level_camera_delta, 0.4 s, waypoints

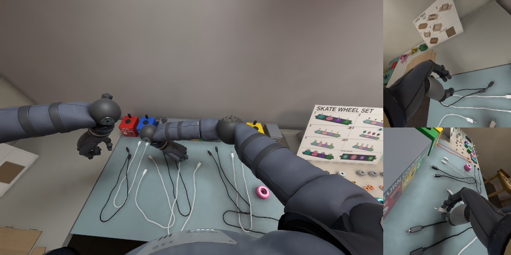R -60 597 309, 2 100 6, 97 0 -25, 6, tips 15 36 124, 24 57 126, 6 57 125, -10 40 60, -21 40 54. L -342 436 254, -1 100 5, 96 0 29, 24, tips 15 -27 124, 23 -66 125, 6 -67 125, -10 -40 66, -21 -39 60. Base. Head -7 50. Camera 640, 0 77 64, 100 0 0

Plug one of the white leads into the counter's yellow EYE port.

R510481499502501500494t502514495i498493498m500494497r499502497l500500498 L500500500500500500501t500500500i500500500m500500500r499500500l500501500 B500500500
